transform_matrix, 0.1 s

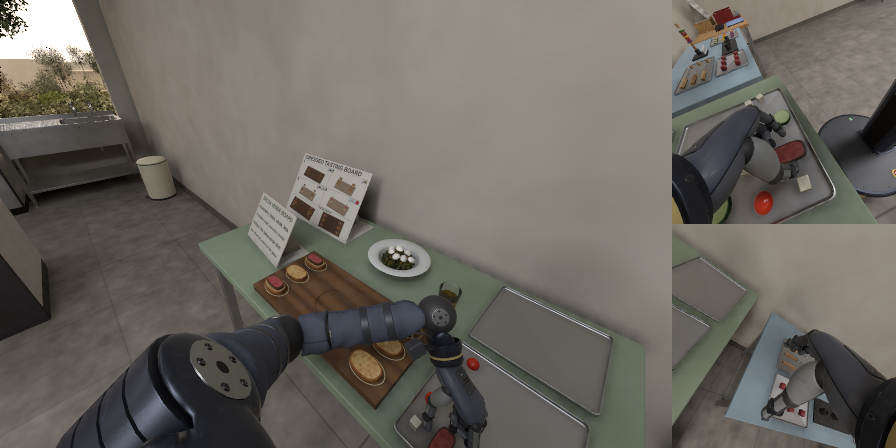R 501 -261 313, 0 0 -100, 100 0 0, 96, tips 15 -12 123, 21 106 124, 4 106 125, -13 107 122, -28 104 102. L 397 113 34, -38 -2 -93, -4 100 0, 29, tips 15 -16 124, 15 -77 125, 6 -44 74, -10 -40 66, -22 -39 59. Base. Camera 107 70 620, 54 67 -51, 78 -63 0
right matrix: 0.000 1.000 -0.002 0.501 1.000 0.000 0.000 -0.261 0.000 -0.002 -1.000 0.313; gripper: 0.096; thumb: 0.015 -0.012 0.123; index: 0.021 0.106 0.124; middle: 0.004 0.106 0.125; ring: -0.013 0.107 0.122; little: -0.028 0.104 0.102
left matrix: -0.925 -0.039 -0.377 0.397 -0.036 0.999 -0.015 0.113 0.377 0.000 -0.926 0.034; gripper: 0.029; thumb: 0.015 -0.016 0.124; index: 0.015 -0.077 0.125; middle: 0.006 -0.044 0.074; ring: -0.010 -0.040 0.066; little: -0.022 -0.039 0.059
base: 0.000 0.000 0.000

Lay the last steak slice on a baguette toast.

right matrix: 0.000 1.000 -0.002 0.501 1.000 0.000 -0.001 -0.260 -0.001 -0.002 -1.000 0.313
left matrix: -0.926 -0.039 -0.375 0.397 -0.036 0.999 -0.015 0.113 0.375 -0.001 -0.927 0.020; gripper: 0.023; thumb: 0.015 -0.021 0.124; index: 0.015 -0.074 0.125; little: -0.021 -0.039 0.059
